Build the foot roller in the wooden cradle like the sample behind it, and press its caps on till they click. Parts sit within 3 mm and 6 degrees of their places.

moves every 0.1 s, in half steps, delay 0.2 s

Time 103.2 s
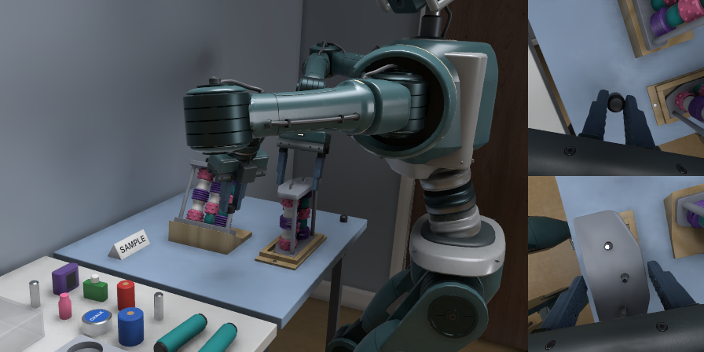C516 R523591540489597476410500543074e543525625 L486595509485596522582500557020e488533423

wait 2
R507478522503500500500 L509494511500514500500
R514460547505500497489 L521488524500528500500
R519468578508500497500 L532484533499536501500
R518492601508500497480 L535482536499540501500
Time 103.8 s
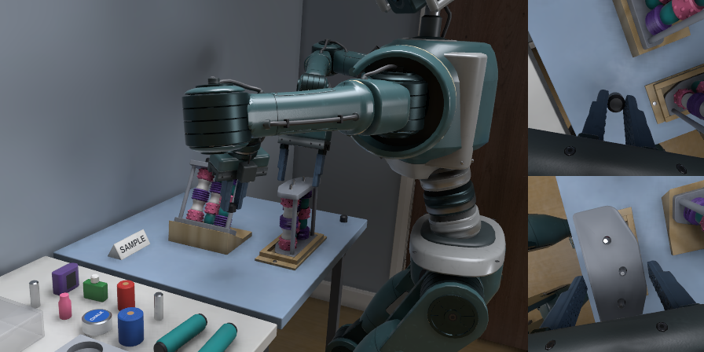C516 R524588543489597478410500543074e545523627 L487594510487596523586500551020e487532423

R515516610510500495500 L534482538500542500500
R513534610511500494482e591512545 L535482539499544499500
R507550604511500494500 L534482538499544499500
R502560600511500496494 L534482538500544500500
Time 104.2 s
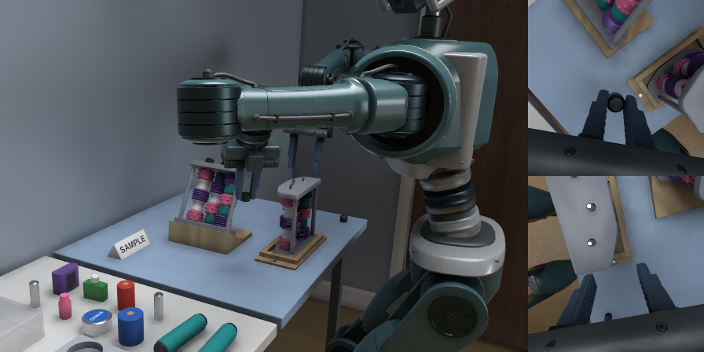C516 R528588564492598484410500543046e562522638 L494590518494596526597500523020e484531430

R500568594512500495500 L534482538500544500500e486486546
R498576587512500495500 L535482536500544500500e486484543
R495582581510500495500 L535482536500542500500
R493582574511500496500 L533482535500540500500
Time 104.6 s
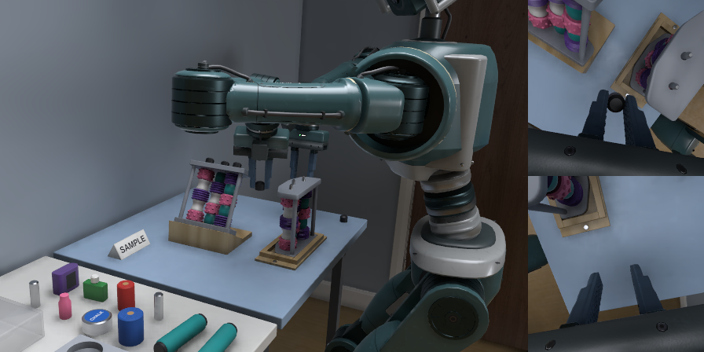C516 R529603587497600493410500543035e579529645 L503586527504597526599500486020e480528441

R497572561511500496500 L529488531499536499500
R497554546508500497500 L520488523500532500500
R497528524 L512494511500520500500
R499508507
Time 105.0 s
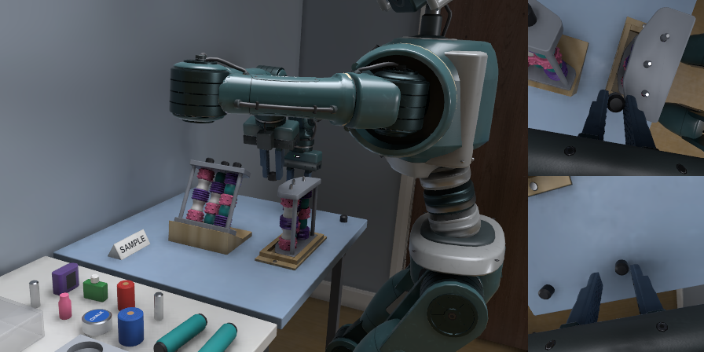C516 R528618600500600499410500543035e581532645 L509583534510597524593500462020e478527449

L500500500
hold
R499504499 L503500500
R500526500 L525502496
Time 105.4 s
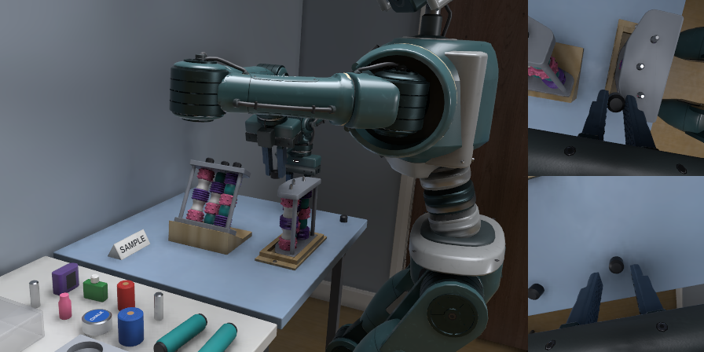C516 R528620602500600500410500543035e581534645 L510582534512596524590500457020e478527451

R500546500 L546504490
R503544500 L545504492
R500530500500500500473 L529504494
R500514500 L515508498
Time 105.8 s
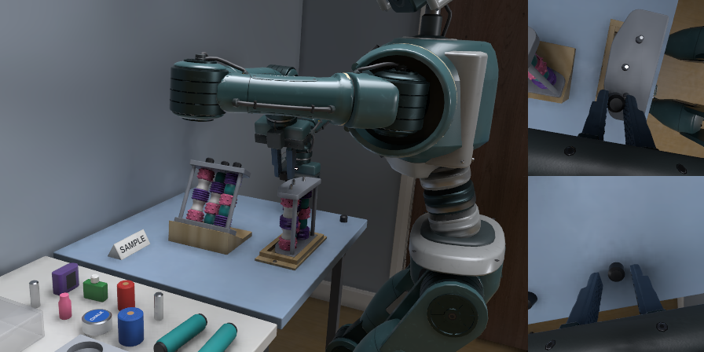C516 R528626602500600500410500543035e579536644 L516583533511597524590500457020e478527452

R500504500 L506514500
L500518500
L500518500
L500512500
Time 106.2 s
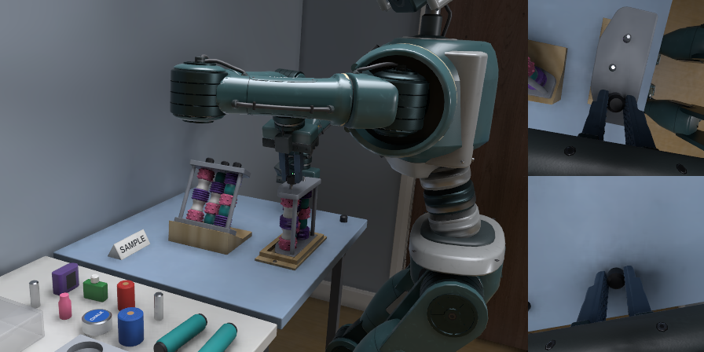C516 R528629602500600500409500543020e578538644 L519586533511597523590500457020e478529454

L500506500500500500510
hold
hold
hold
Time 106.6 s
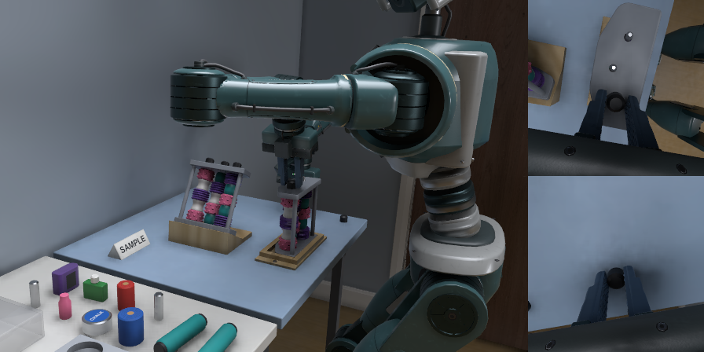C516 R528629602500600500409500543020e578538644 L519587533511597524590500457030e478530454

L500498500
L500482500
L500466500499500501500e500474503
L499474499488500508500e499462528
Re497496500 L496490499475500513500
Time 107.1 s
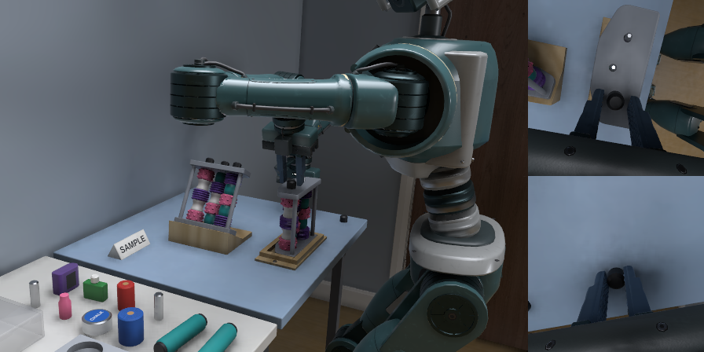C516 R528629602500600500410500543020e578538644 L519585533511597524590500457030e478529454

L494502498468498515500
L494508498470498513500
R500502500 L497508497481500510500
hold
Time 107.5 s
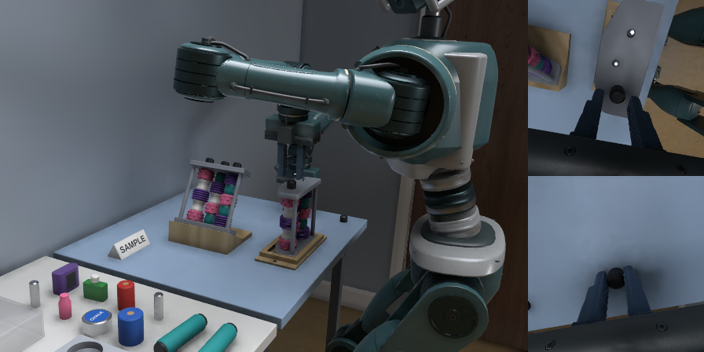C516 R528629602500600500409500543020e578537644 L518583532503600506591500457030e478521464

hold
L500500500500500500470
hold
hold
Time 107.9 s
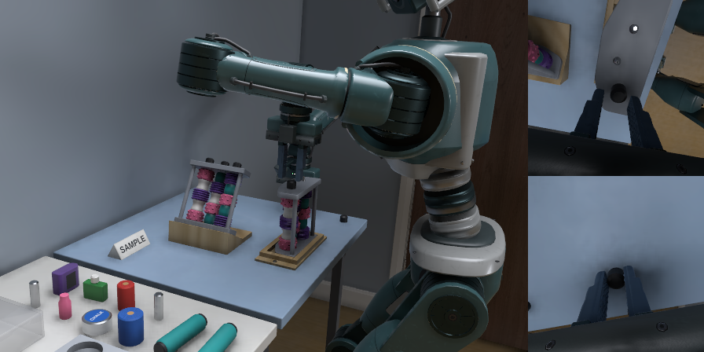C516 R528629602500600500409500543020e578537644 L518583532500600501590500457030e478520469

hold
hold
hold
hold
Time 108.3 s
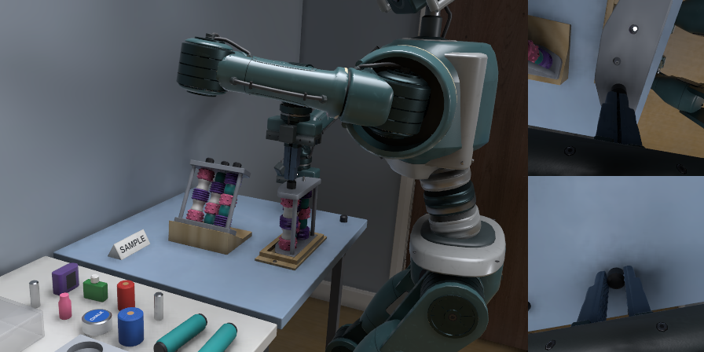C516 R528629602500600500409500543020e578537644 L518583532500600500590500457000e478520469

L500506500
L500514500
L500518500
L500520500
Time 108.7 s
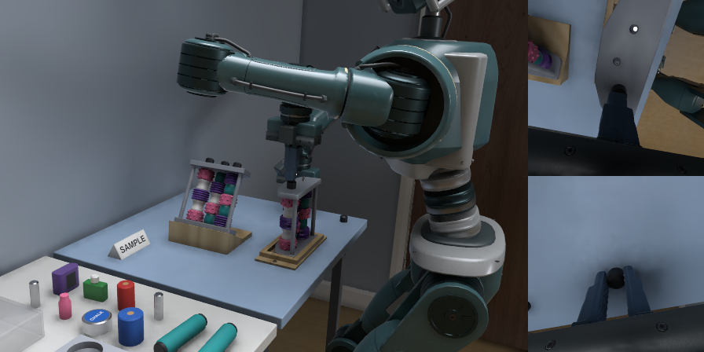C516 R528629602500600500410500543020e578537644 L518584532500600500590500457000e478520469

L500526500
L500528500
L500530500
hold
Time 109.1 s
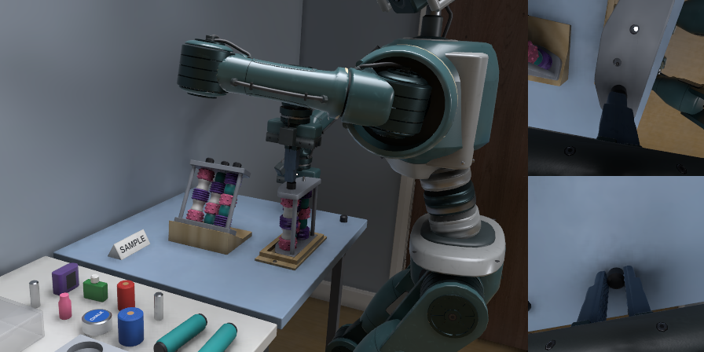C516 R528629601500600500409500543020e578537644 L518585532499600501590501457000e478521469

hold
R496472486 L500506500
R491444471 L496486499499500499530
R484424451 L471482490
R482418433 L442490478500500500540
R477418424 L417510470501500499540
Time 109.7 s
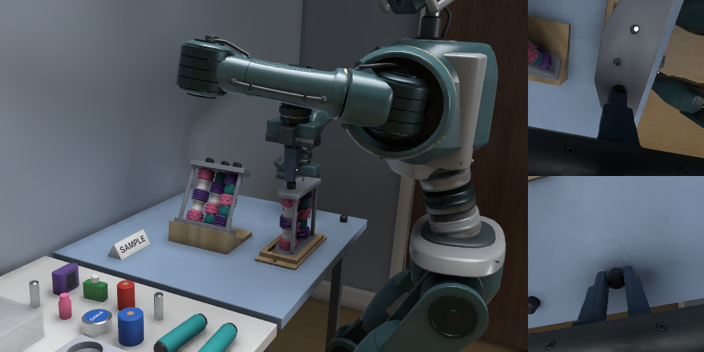C516 R527623599500600500410500543020e578536644 L518584532500600500590500457001e478520469

R475422422e432464472 L407522463500500500540
R476426418500500500500 L405528459500500500532
R478426416 L405530456e509516433
R480430413 L405532456
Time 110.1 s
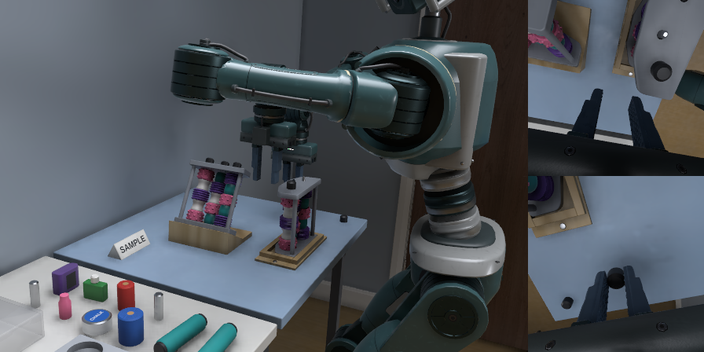C516 R523606584500600500410500543020e566529641 L502585526500600500590500457037e478523456

R480436411 L410534460
R480440408 L423528469
R482444409 L439518481
R485458420 L465508491
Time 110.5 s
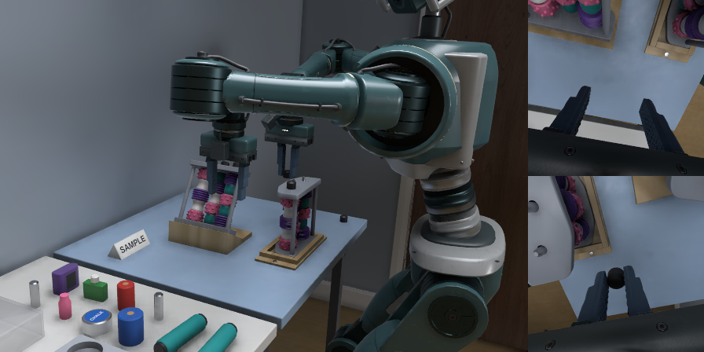C516 R518591565500600500410500543020e550521631 L482592517501600500590500457060e480526443

R489472437 L487502497
R494486465
hold
L501500501500502500500
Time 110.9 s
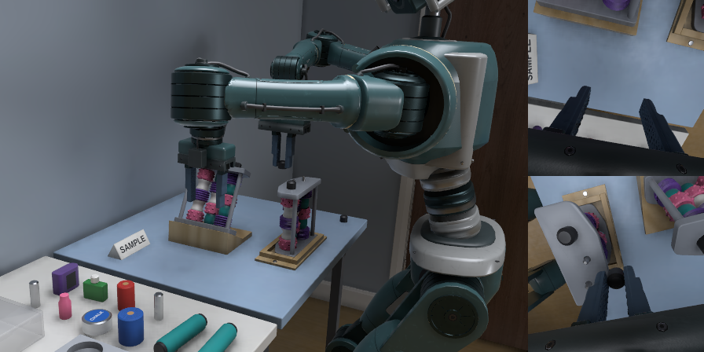C516 R514581547500600500410500543020e537516617 L473595514500600501590500457060e480528440

hold
hold
R520508486
R538514472
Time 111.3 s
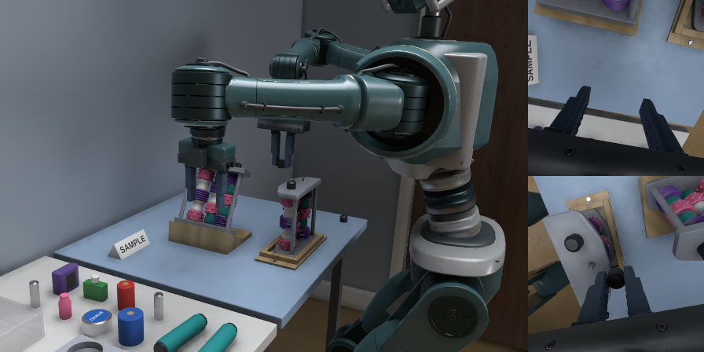C516 R514581547500600500410500543020e537516618 L473595514500600501590500456060e480528440

R538514472 L500500500
R524514481
R512514492
R504516498
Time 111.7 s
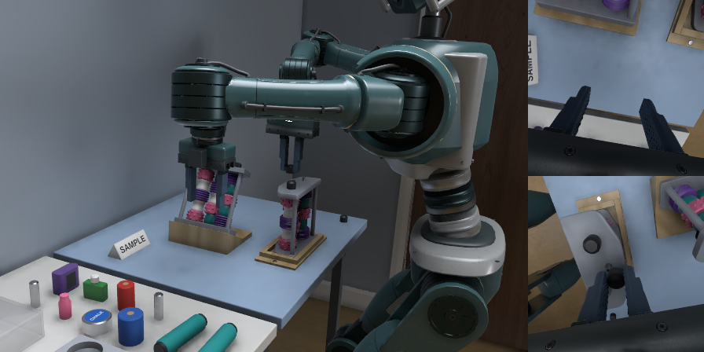C516 R520583542500600500410500543020e534517614 L473595514500600501590500456060e480528440

R500518500
R499520499e497504497
R499514499
R500506500500500500510
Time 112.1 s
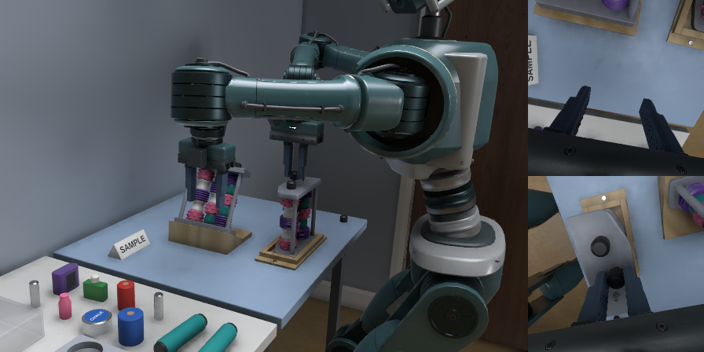C516 R521586541500600500410500543020e534519614 L473595514500600501590500456060e480528440

R500502500500500500509
hold
R500500500
R500496500
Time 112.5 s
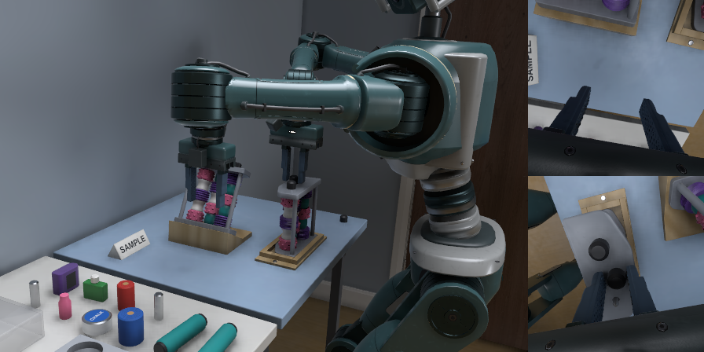C516 R521588541500600500410500543029e534519614 L473595514500600501590500456060e480528440

R501482501
R500470503
R500478503
R500492500
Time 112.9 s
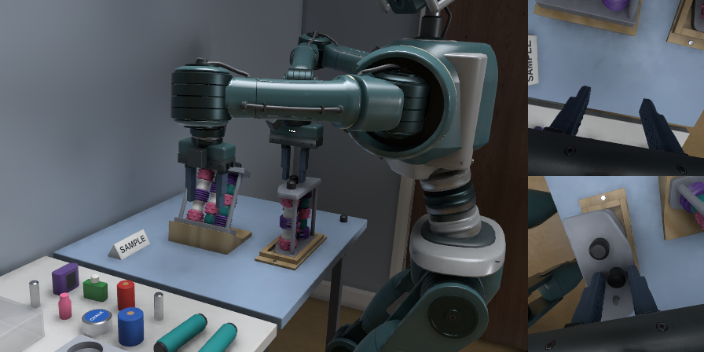C516 R521587541500600500410500543029e534518614 L473595514500600501590500456060e480528440

hold
R500500500500500500471
hold
hold
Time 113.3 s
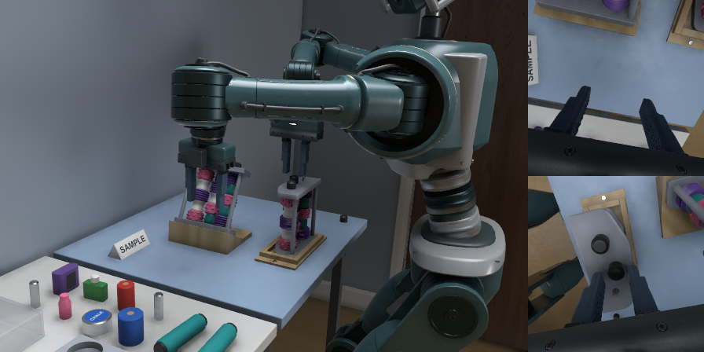C516 R521584542500600500410500543029e534516614 L473595514500600501590500456060e480528440

hold
hold
hold
R500502500
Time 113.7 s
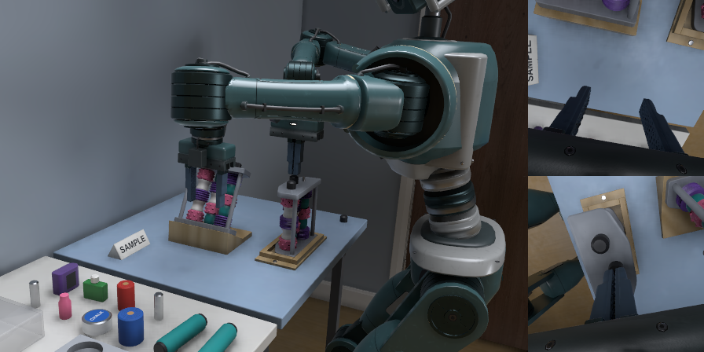C516 R521584542500600500410500543000e535516614 L473595514500600501590500456060e480528440

R500508500
R500514500
R500516500
R500518500
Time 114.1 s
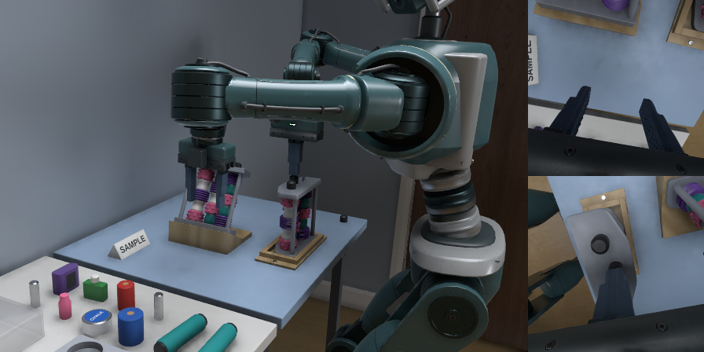C516 R521585542500600500410500543000e534517614 L473595514500600501590500456060e480528440

R500524500
R500530500
hold
hold
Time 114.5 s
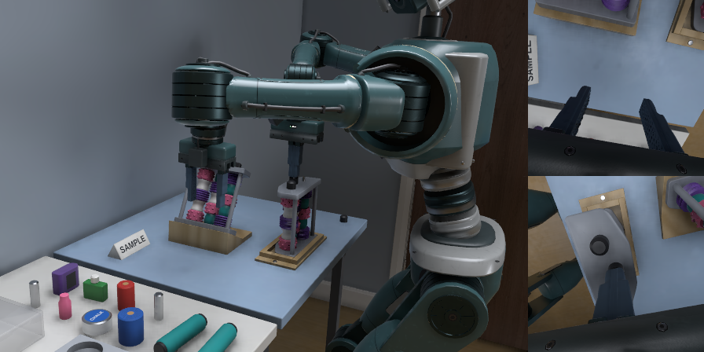C516 R521585542499600500410499543000e534517614 L474595514500600501590500456060e480528440

hold
R501504499
R502484504499500499510
R503478530497498500500
R509484559495496503520
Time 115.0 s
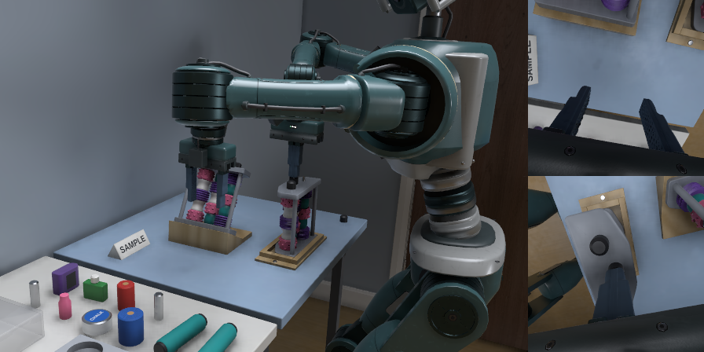C516 R521585542500600500410500543000e534517614 L474595514500600501590500456060e480528440

R518504582492496503500
R527518593492496503513e596518588
R536526593492496503500e610524584
R541532587492496503506e618532575
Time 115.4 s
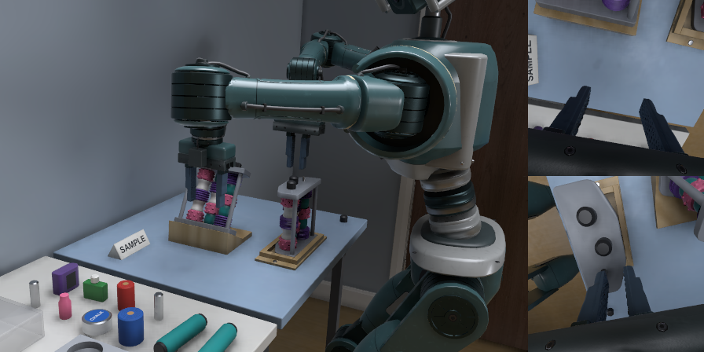C516 R523583552498600496409500541020e545518626 L473595514500600501590500456060e480528440

R545542582492496503500e626536563
R549548578492496503500e630534546
R553554570492494503500e632536534 Le500498503
R554558563492494503500
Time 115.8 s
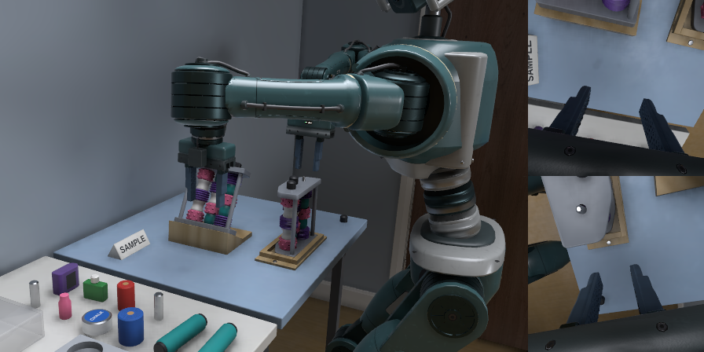C516 R533591573495599489407500538035e578526644 L473595514500600501590500456060e480528440

R558564559492496503500
R561568551492496503500
R562570541493496502500
R564570533493496502500
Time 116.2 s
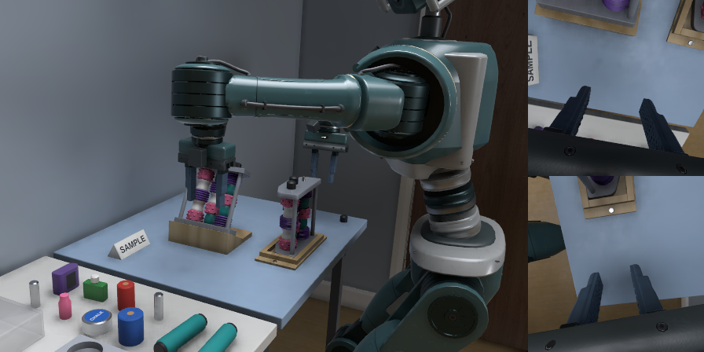C516 R546604586493598482406500534035e606533646 L473595514500600501590500456060e480527440

R557558523493496502500
R545542516493496502500
R525522508
hold
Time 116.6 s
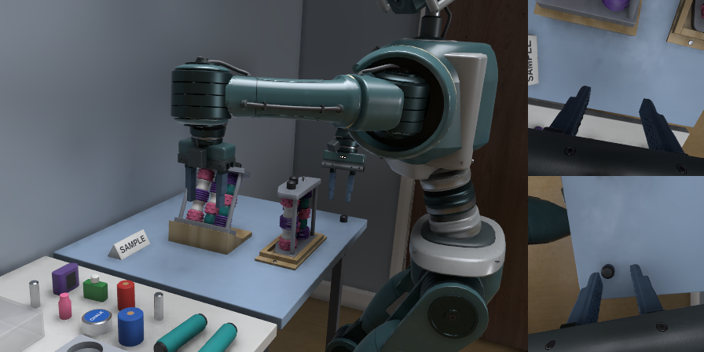C516 R558617592492597476405500531035e621533642 L473595514500600501590500456060e480527440

R500500500
hold
R500504497
R499526492
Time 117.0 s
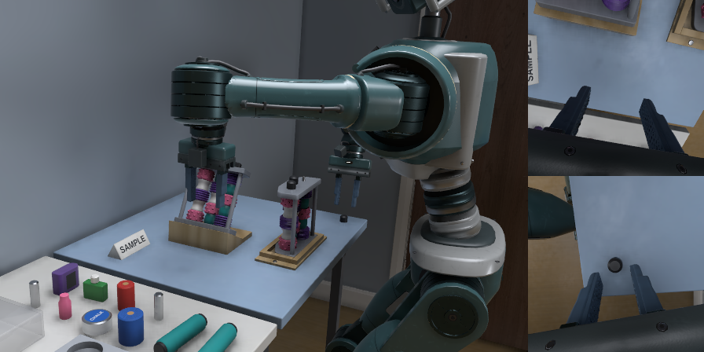C516 R561619593492597475405500530035e623533642 L473595514500600501590500456060e480527440

R498546487
R496544489
R499530492
R501514496
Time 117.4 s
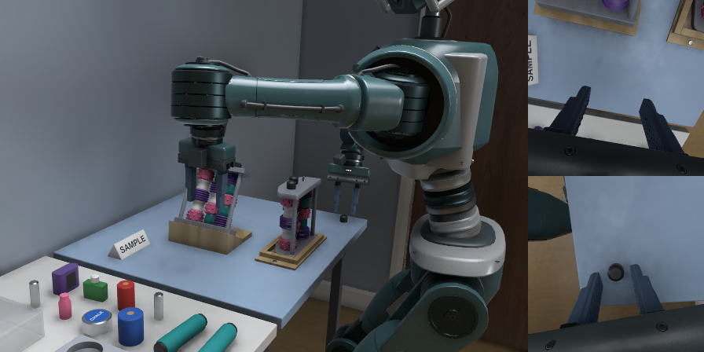C516 R560627591492597475405500530035e616535644 L473595514500600501590500456060e480527440

hold
hold
R499500501500500500473
hold
hold
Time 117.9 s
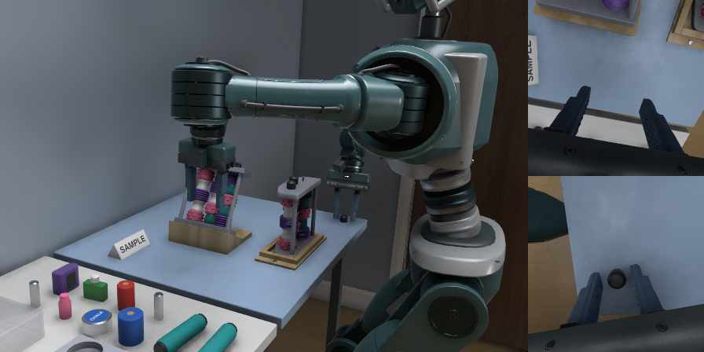C516 R560628590492597475405500530035e615536644 L473595514500600501590500456060e480527440

hold
hold
hold
hold
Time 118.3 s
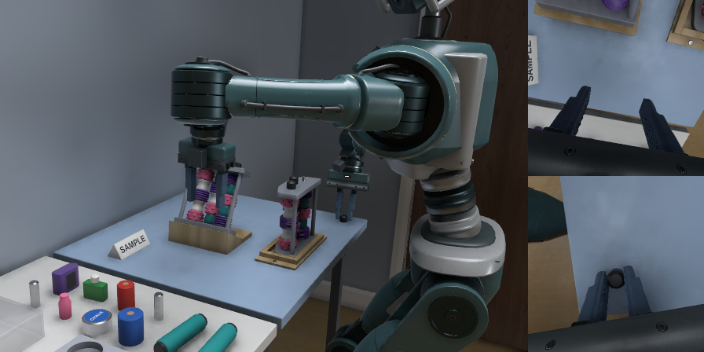C516 R560628590492597475405500530019e614536644 L473595514500600501590500456060e480527440

hold
R490470499500502500500
R476440497
R452424487500504500500
R435422474500504500500
R427424462500504500500
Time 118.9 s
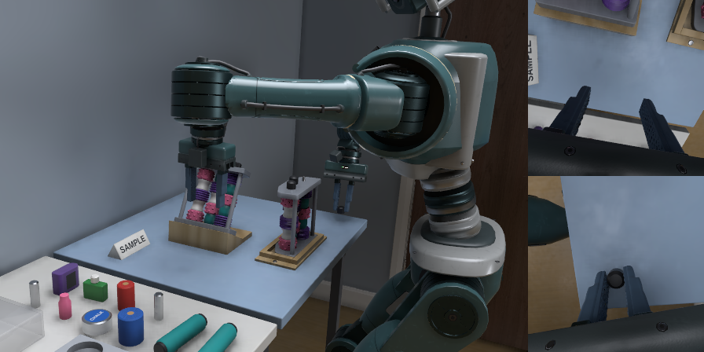C516 R557620590492597475405500532019e616535644 L473595514500600501590500456060e480527440

R428426455500506500500e403486510
R432428448500506500500
R435430440500506500500
R439432433500506500500
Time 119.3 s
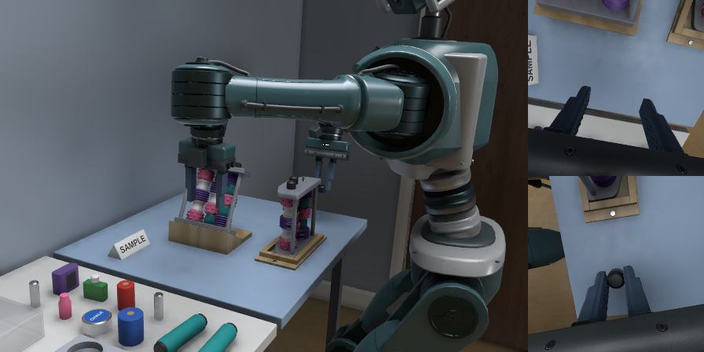C516 R539602581491597476407500536019e595532646 L473595514500600500590500456060e480528440

R444434427499506501500
R450436421499506501500
R454440419e394458457
R462454429500504500500
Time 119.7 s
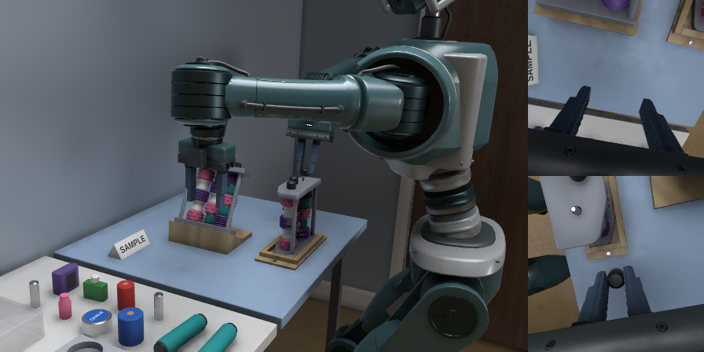C516 R528589568490597477408500540019e577528644 L473595514500600501590500456060e480528440

R470472447499504499500
R484486470497504500500
hold
hold
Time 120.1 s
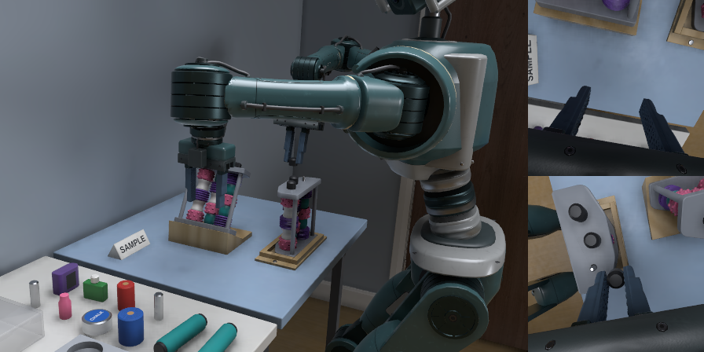C516 R520580554490597477410501543019e557520635 L473595514500600501590500456060e480528440

hold
hold
hold
R519508487
R537514474
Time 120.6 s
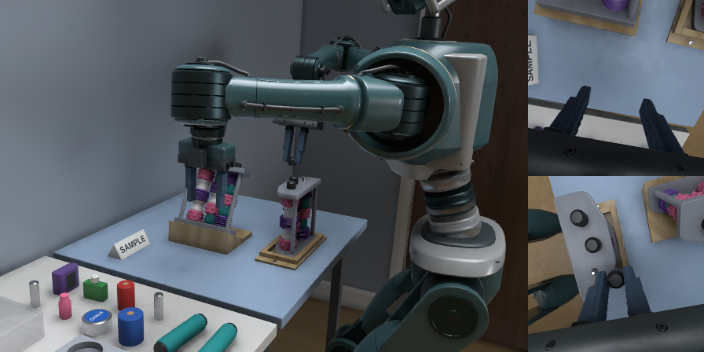C516 R520580554489596476410500543019e557521635 L473595514500600501590500456060e480528440

R537514474
R524514481
R512514492
R505516497
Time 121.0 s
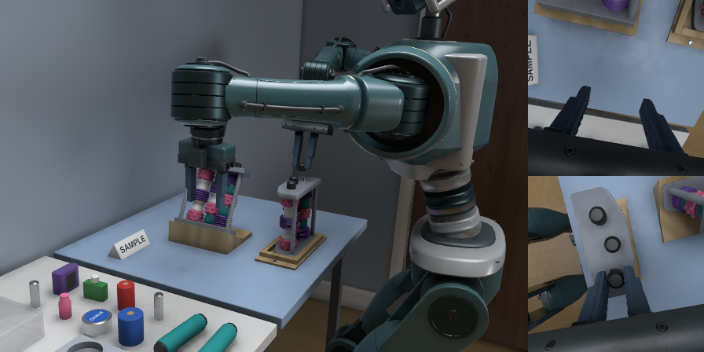C516 R527583549489596476410500543019e554521633 L473595514500600501590500456060e480528440

R500518500
R500520500
R500514500
R500506500500500500510
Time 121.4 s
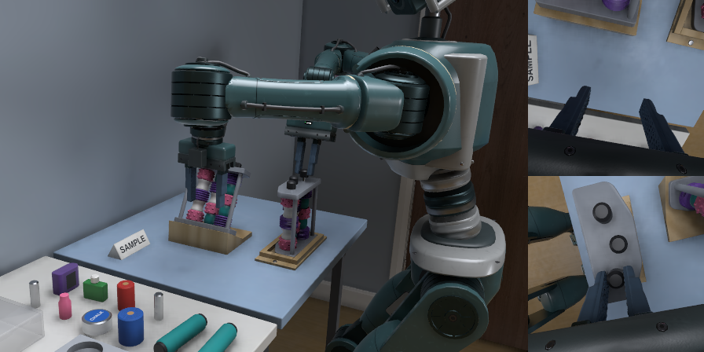C516 R527586548489596476410500543019e553523633 L473595514500600501590500456060e480528440

hold
hold
hold
R500498500
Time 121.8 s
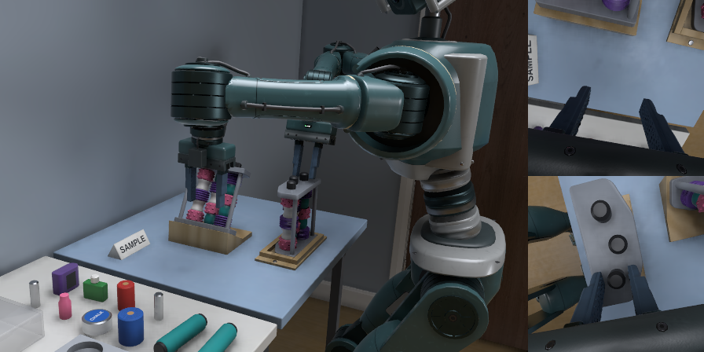C516 R527588548489596476410500543029e553524633 L473595514500600501590500456060e480528440

R500482500
R500466500503500500500
R501472501514500493500
R501488501526500488500e452462458
R500502503532500485500e443464444
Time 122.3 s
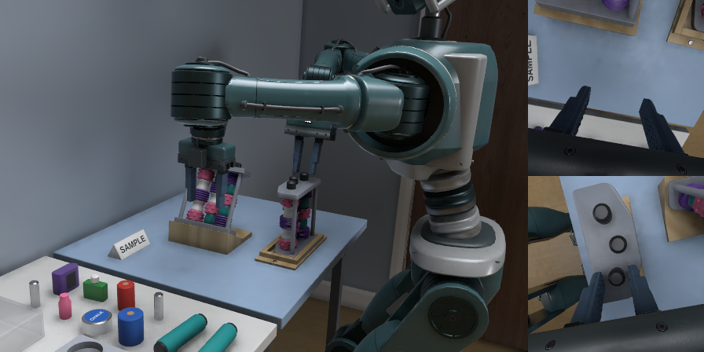C516 R527584548489597477410500543029e553522633 L473595514500600501590500456060e480528440

R500508503530500487500
R501506501519500490500
hold
hold
